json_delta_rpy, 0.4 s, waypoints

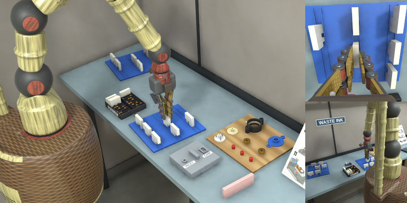R 429 -220 70, 1 0 -100, -95 30 -1, 11. Base. Camera -620 -1279 1171, 56 60 -57, 68 -73 -9

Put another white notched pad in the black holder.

{"arm": {"position": {"x": 4.1, "y": 32.7, "z": 57.5}, "rotation": {"roll": 0.0, "pitch": -0.1, "yaw": 18.1}, "grip": 0.05}}
